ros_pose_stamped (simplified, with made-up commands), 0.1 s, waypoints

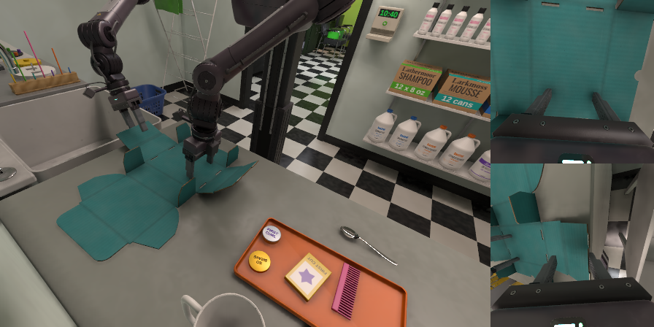R 507 -219 52, 1 43 -90, -2 -90 -43, 60. L 500 46 16, 0 -14 -99, -100 1 0, 80. Base. Camera 914 422 475, -69 -37 -62, -53 84 9
right_pose: {position: {x: 0.5071, y: -0.2188, z: 0.0523}, orientation: {x: -0.976, y: 0.009, z: -0.002, w: 0.218}}
right_gripper: {position: 0.0602}
left_pose: {position: {x: 0.4997, y: 0.0463, z: 0.0157}, orientation: {x: 0.701, y: -0.710, z: 0.048, w: 0.049}}
left_gripper: {position: 0.0798}
base: {forward: 0.0000, left: 0.0000, turn_left: 0.000}

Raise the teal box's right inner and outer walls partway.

right_pose: {position: {x: 0.5100, y: -0.2041, z: 0.0890}, orientation: {x: -0.975, y: 0.005, z: -0.013, w: 0.220}}
right_gripper: {position: 0.0599}
left_pose: {position: {x: 0.4986, y: 0.0474, z: 0.0013}, orientation: {x: 0.702, y: -0.709, z: 0.051, w: 0.053}}
left_gripper: {position: 0.0800}
base: {forward: 0.0003, left: 0.0002, turn_left: 0.001}
